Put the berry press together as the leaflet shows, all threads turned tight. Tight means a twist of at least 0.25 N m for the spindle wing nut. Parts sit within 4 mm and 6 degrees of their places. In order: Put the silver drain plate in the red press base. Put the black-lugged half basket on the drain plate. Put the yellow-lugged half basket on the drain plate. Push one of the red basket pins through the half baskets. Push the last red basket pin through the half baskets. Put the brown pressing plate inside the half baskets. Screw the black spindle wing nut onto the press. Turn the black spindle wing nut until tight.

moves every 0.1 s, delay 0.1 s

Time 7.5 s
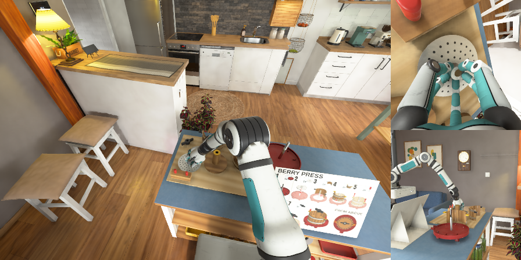C543 R491708402455587518509484598027t500479647i520494648m513518647r487518648l480494647e534574327

Rt500514493i484504490m489485491r512484489l516505490
Rt500515492i482504489m488484489r513483488l517506489
Rr513484489l517506490
Rm487484490
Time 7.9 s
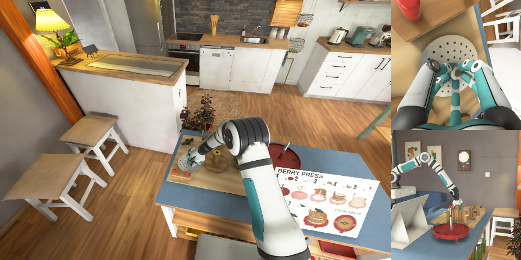C543 R491708402455587517509485598024t500480647i520494647m513516647r488516647l482494646e534575327

R500499499
R500494499
R501487499
R501480499t500513494i483504491m487487490r511486491l514504493
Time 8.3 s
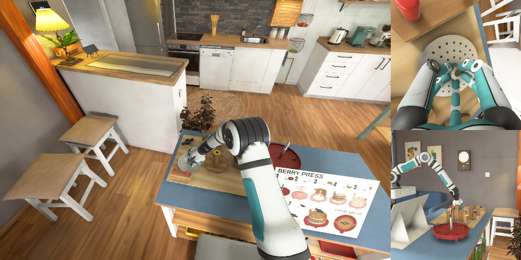C543 R491707402455588517509485599024t500480647i520494647m513516647r488516647l482495646e534574327

R501478498t500514493i481505489m485485488r512485489l515504491
R501480498
R501485499
R501491500l515503492
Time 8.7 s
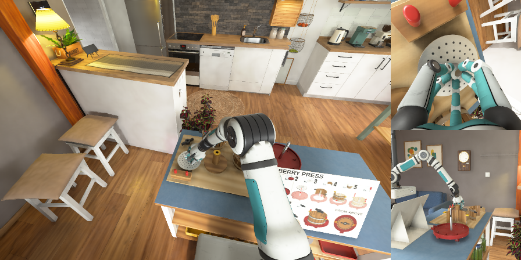C543 R491699402455588517509485599024t500481647i520494647m513516648r488516647l483495646e535569324

R501496499
hold
hold
R501490499501501500500
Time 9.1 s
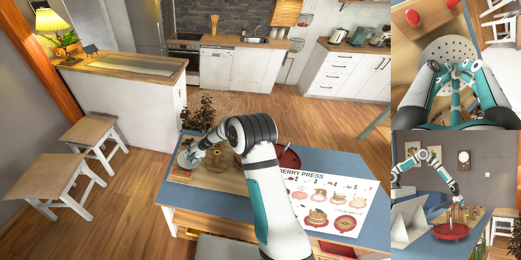C543 R491698402455588517509485599024t500481647i520494647m513516648r488516647l483495646e535568323

R503480500501502500500
R510468501500504500500m484486488r513485490
R518462502500506501500
R527458503500508501500
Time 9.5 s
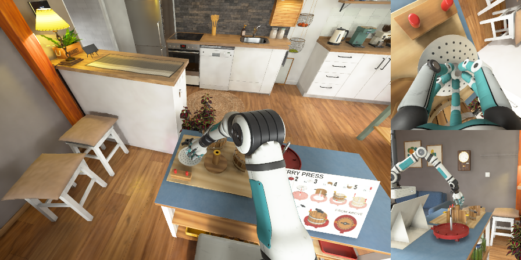C543 R494688403456588519513485598024t500481647i520494647m513516648r488516647l483495646e536563319

R535459503500510500500
R540461503500512500500
R543465502500512500500
R546469502500513500500
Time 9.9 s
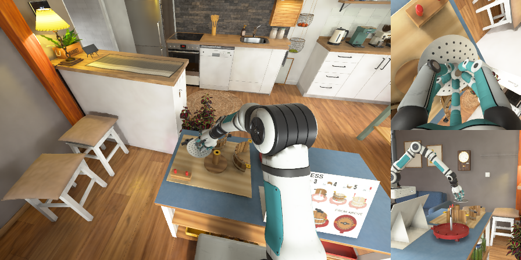C543 R509671405459587526529485595024t500481647i520494647m513516648r488516647l483495646e543553311

R548471502500514499500i480504489m483486487r514486489l515502492
R549474501500515499500
R550475500500515500500
R552478500500515500500
